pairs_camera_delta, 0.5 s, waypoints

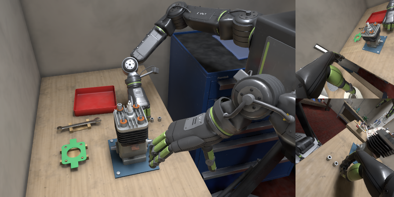R -16 87 1077, 4 88 48, 33 45 -83, 5, tips 16 37 124, 24 56 126, 6 57 125, -11 43 56, -22 42 50. L 76 131 561, 1 82 57, 96 16 -23, 96, tips 15 12 123, 21 -106 124, 4 -106 125, -13 -107 122, -28 -104 102. Base. Camera 706, 0 -82 -57

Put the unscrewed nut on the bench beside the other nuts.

R: position x=+0 y=-25 z=-17 rotation rx=+0.1 ry=+3.4 rz=+2.2 grip=+19 thumb thumb_x=+0 thumb_y=-9 thumb_z=+0 index index_x=+0 index_y=+11 index_z=-1 middle middle_x=+0 middle_y=+11 middle_z=+0 ring ring_x=+0 ring_y=-1 ring_z=+4 little little_x=+0 little_y=-1 little_z=+4 | L: position x=+0 y=+0 z=+1 | base forward=+0 left=+0 turn_left=+0.0
